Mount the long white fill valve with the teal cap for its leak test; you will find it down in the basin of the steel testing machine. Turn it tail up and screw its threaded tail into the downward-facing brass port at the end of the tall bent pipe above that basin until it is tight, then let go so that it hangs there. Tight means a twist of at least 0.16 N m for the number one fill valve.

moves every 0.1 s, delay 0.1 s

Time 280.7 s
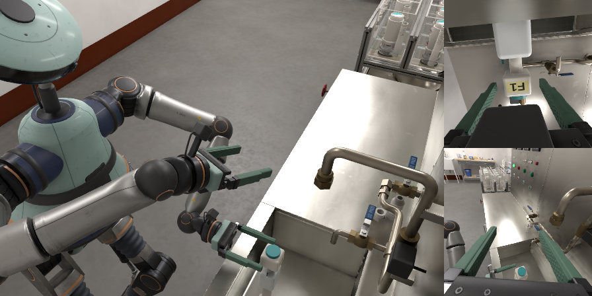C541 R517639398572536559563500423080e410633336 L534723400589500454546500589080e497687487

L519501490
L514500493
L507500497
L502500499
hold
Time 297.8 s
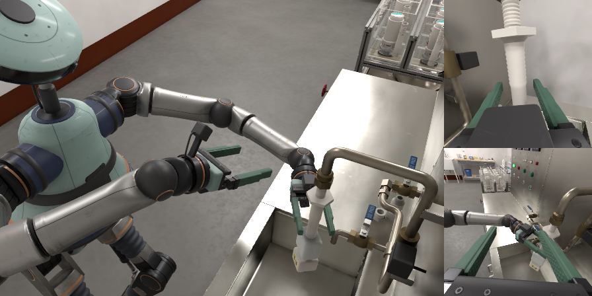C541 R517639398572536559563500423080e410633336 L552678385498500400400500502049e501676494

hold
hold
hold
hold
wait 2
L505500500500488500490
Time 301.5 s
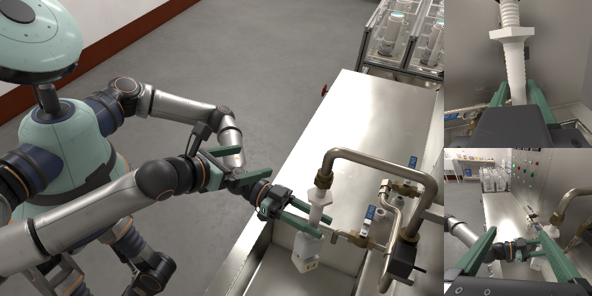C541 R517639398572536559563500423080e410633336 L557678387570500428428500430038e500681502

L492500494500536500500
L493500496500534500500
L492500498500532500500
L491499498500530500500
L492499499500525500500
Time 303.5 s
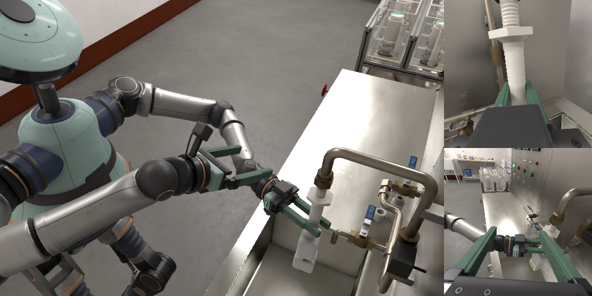C541 R517639398572536559563500423080e410633336 L557678387575500434434500425025e499685495

L506500510500457500500
L505500510500459500500
L503500510500462500500
L501500509501467500500
L500500507501473500500
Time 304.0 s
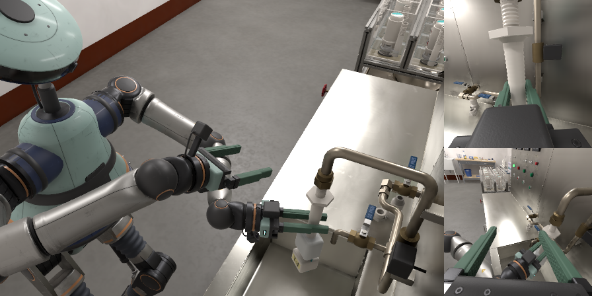C541 R517638398572536559563500423080e410633336 L559678392600500496496499400025e491687465

L500500505501483500500
hold
hold
L500500500500501500513
L500500499500503500500
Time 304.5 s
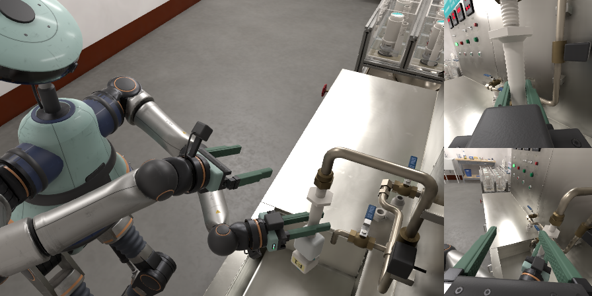C541 R517639398572536559563500423080e410633336 L559678394597500523523499403026e483682450

R500500500 L501501496501511500500
L502501494501520500500e523514541
L502500493500529500500e528513556
L500499491500536500500e527510567
L497500490500540500500e521505571
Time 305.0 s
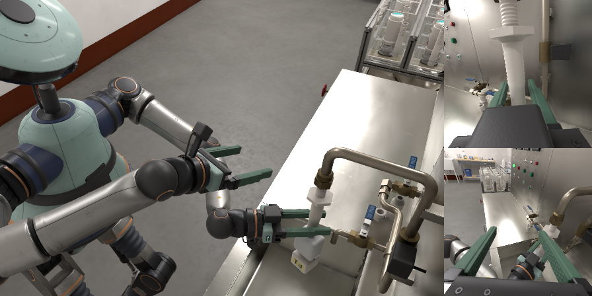C541 R517639398572536559563500423080e410633336 L560678392600500495495500400038e491687465

L495500489500543500500e515498570
L494499489500543500500e510490564
L493499490500542500500e506485552
L492499491500539500500e504480537
L492500494500536500500
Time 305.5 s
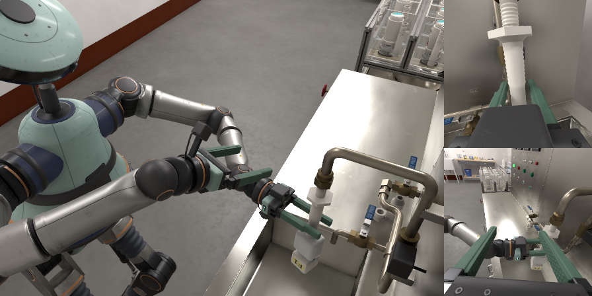C541 R517639398572536559563500423080e410633336 L557678387569500428428500431038e499685499

L492500496500535500500
L492499497500534500500
L492499498500532501500
L492499499500528501500
L493500500500519500500
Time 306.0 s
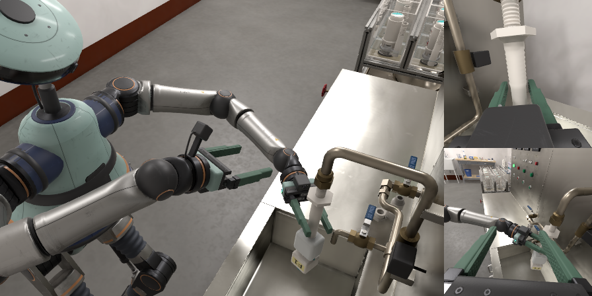C541 R517639398572536559563500423080e410633336 L553678385509500400400500491038e502672497

hold
L498500500500502500500
hold
hold
L501500500500499500482
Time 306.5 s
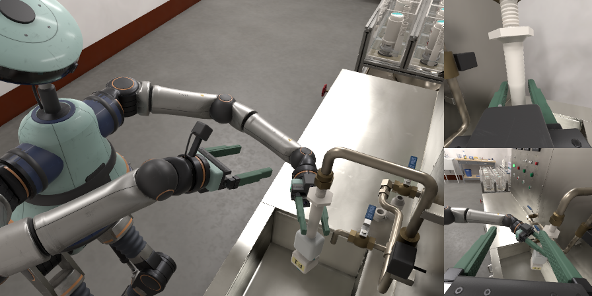C541 R517639398572536559563500423080e410633336 L551678385496500400400500504038e502672493

L501500500500497500500
L504500500500488500500
L506500500500478500500
L508500501500471500500
L508500501500468500500
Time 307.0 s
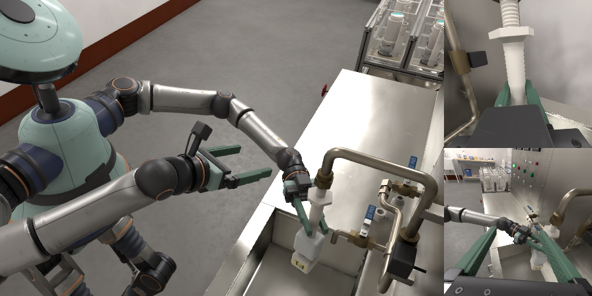C541 R517638398572536559563500423080e410633336 L554678385525500403403500475025e501674504

L508500502500466500490
L508500504500465500500e494530485
L508500505500465500500e494527471
L508500507500461499500e490530454
L508500509500457500500
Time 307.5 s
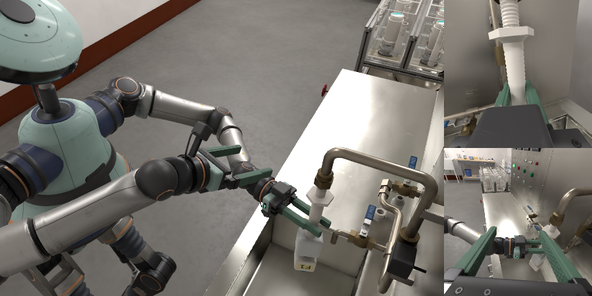C541 R517639398572536559563500423080e410633336 L558678388579500439439500421025e497690494

L506501511500455500500
L504501511500457500500
L502501511500461500500
L501501509500469501500
L500501507500474501500
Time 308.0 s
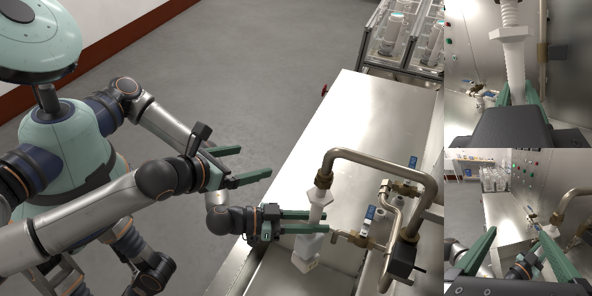C541 R517639398572536559563500423080e410633336 L560678393600500509509500400025e486689457

L499501505500484501500
L499501502500493501500
hold
L500501500
hold
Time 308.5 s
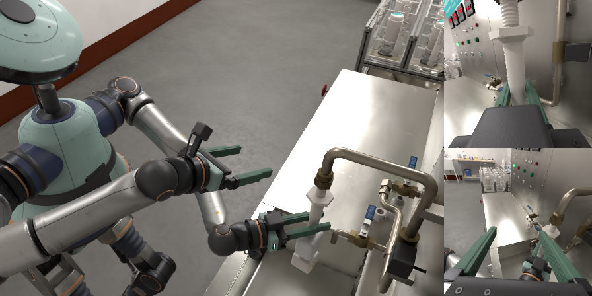C541 R517639398572536559563500423080e410633336 L559678394597500524524499403025e481684448

L500501500500501500514
hold
L500501499500502501500
L501500496500510501500e513508520
L502500494500519500500e522515539
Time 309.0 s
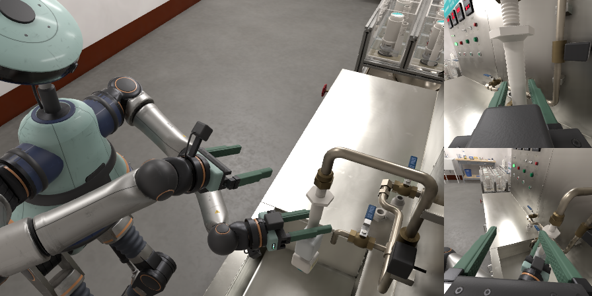C541 R517639398572536559563500423080e410633336 L559678394598500518518500402039e483686452

L502500494500527500500
L500500491500535500500
L498499489500540500500
L496499489500542499500e518500570
L494499489500544499500
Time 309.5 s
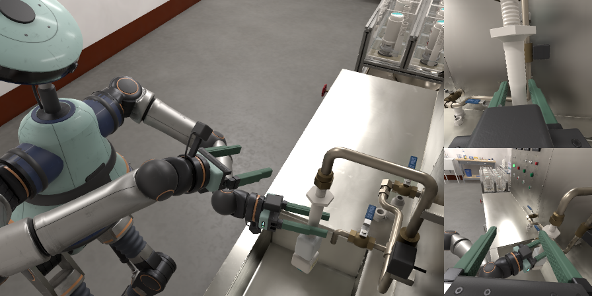C541 R517639398572536559563500423080e410633336 L559678389589500455455500411039e495693486

L492500490500542500500
L491499491500539501500
L492499493500538500500
L492498495499536500500
L494498498499534500500e508456498
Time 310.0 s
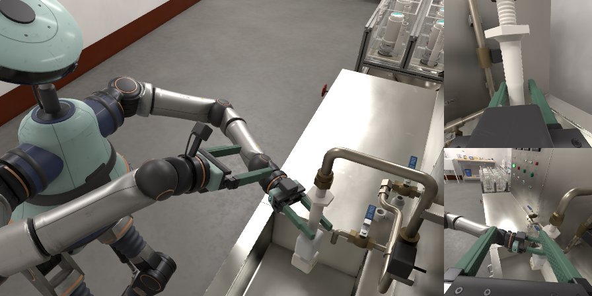C541 R517639398572536559563500423080e410633336 L554678385537500407407500463039e500678505

L494498499500531501500
L492500499501529501500
L493500500501522500500
hold
L498500500500503500500
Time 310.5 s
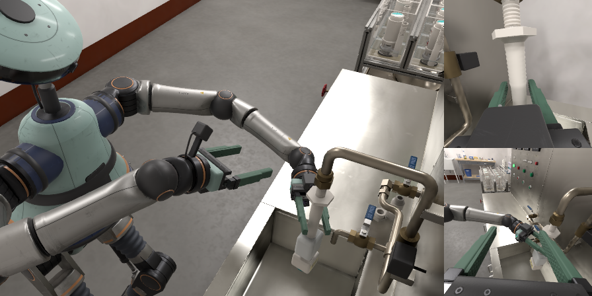C541 R517639398572536559563500423080e410633336 L552678385496500400400500504039e502669493

hold
hold
L500500499500499500481
L500500499500497500500
L503500500500488500500
L506500500500479500500
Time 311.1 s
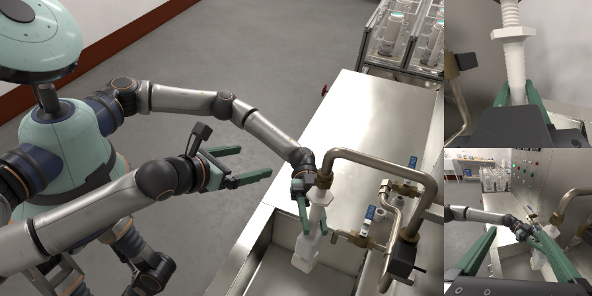C541 R517639398572536559563500423080e410633336 L552678385500500400400500500025e502669497

L507500501499472500500
L507500501500469499500
L507501502501468500490
L507501503501466500500e487552483
L507501505500465500500e487544468
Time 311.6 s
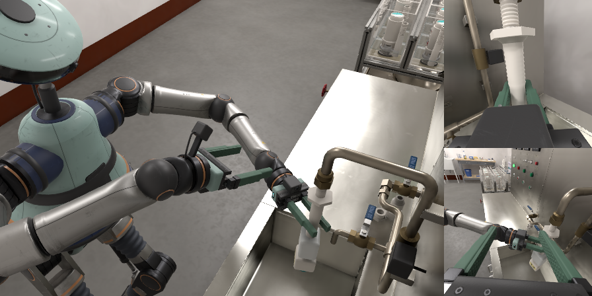C541 R517639398572536559563500423080e410633336 L556678386553501415415500447025e498688502

L508501507500461499500e487532454
L508501510500457500500e485521439
L506501511500455500500e482509429
L504501511500457500500e481494429
L502501511500461500500
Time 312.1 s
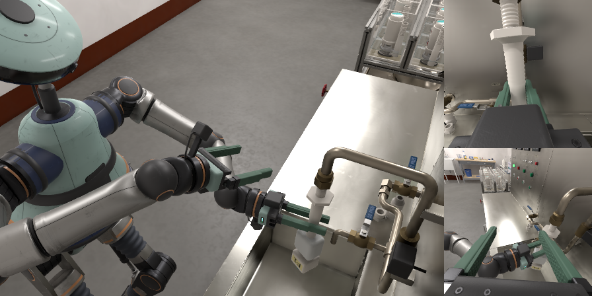C541 R517638398572536559563500423080e410633336 L559678390597500475475500403025e489696470

L501501509500467500500
L500502508500473500500
L499501505500483500500
hold
L500501501500499500500
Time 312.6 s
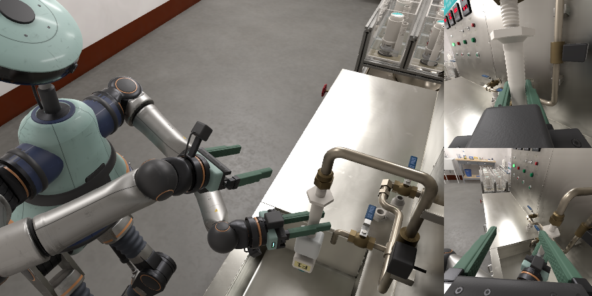C541 R517639398572536559563500423080e410633336 L559678394597500523523500403025e480686448

hold
L500501500500500500514
hold
L499501499500502500500
L500500496500509500500
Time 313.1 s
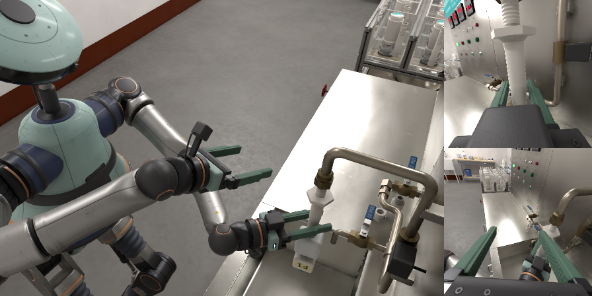C541 R517639398572536559563500423080e410633336 L559678394597500524524500403039e480687449

L502500495500518500500
L502500494500526500500
L501500491500534500500e523521562
L499499489500539500500e522513569
L496499488500544500500e519504572
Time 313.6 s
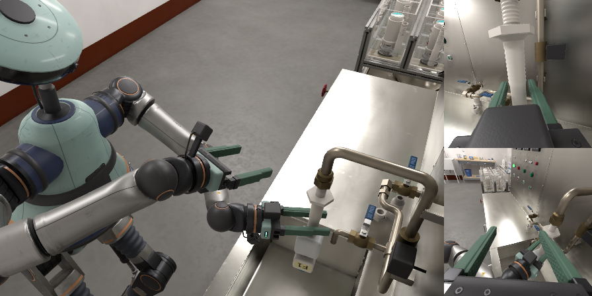C541 R517638398572536559563500423080e410633336 L560678391598500479479500402039e491697476

L493499488500545500500e516492569
L491499489500544500500e515478561
L490499490500542500500e515463547
L491499493500539500500
L493497497499534500500
